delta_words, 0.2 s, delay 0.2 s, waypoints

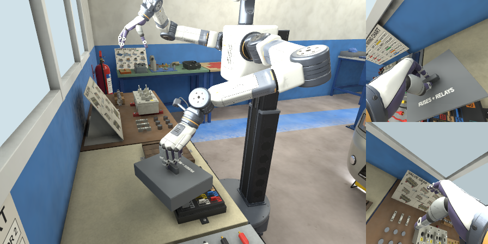R -241 91 1171, 0 100 0, -98 0 -19, 96, tips 15 -12 123, 21 106 124, 4 106 125, -13 107 122, -28 104 102. L -39 407 612, -4 100 -3, 76 5 64, 0, tips 15 -37 124, 16 -58 125, 7 -45 63, -10 -42 56, -22 -42 51. Base. Camera 1352, 0 39 92, 100 0 0

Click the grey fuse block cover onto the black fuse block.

R right 0t500500500 L right 48 away 18 cw 15 close 1t507461478i508540474m500500500r501501501l500500500 B500501500
